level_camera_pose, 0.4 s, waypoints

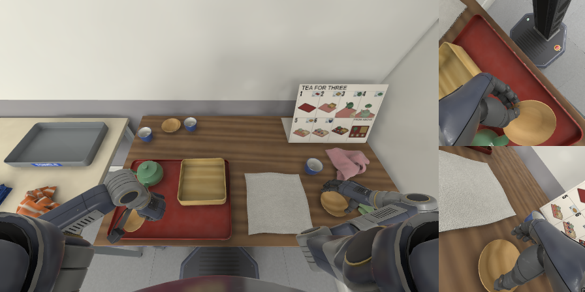R 474 675 212, -1 100 2, -56 -3 83, 90, tips 15 -6 125, 21 100 126, 4 99 125, -12 100 121, -28 98 106. L -261 621 142, -57 82 6, -81 -58 7, 0, tips 15 -40 124, 24 -53 125, 6 -51 125, -10 -43 56, -22 -42 51. Base. Head 0 54. Camera 730, 0 81 58, 100 0 0
R618669303499600502444497583090t500500500i500500500m500500500r500500500l500500500 L435655285443582506419442507000t500500500i500500500m500500500r500500500l500500500 B500500500 E500500

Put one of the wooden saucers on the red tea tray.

R618669303499600502444498583091l500501499 L427664285t501490496i499504499m500505497
